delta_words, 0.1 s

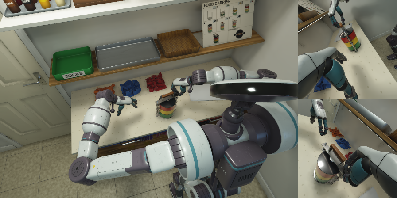R 191 1013 775, 0 100 -1, -77 1 63, 19, tips 22 39 153, 34 78 154, 9 78 154. L -187 1085 677, -1 100 0, -86 -1 -50, 119, tips 21 14 152, 30 -130 154, 6 -130 154. Base. Camera 2036, -2 81 58, 100 2 0

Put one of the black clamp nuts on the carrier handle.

R down 2 near 1 close 15t501514496i499492498m500492497 L right 0i500500500m500500500
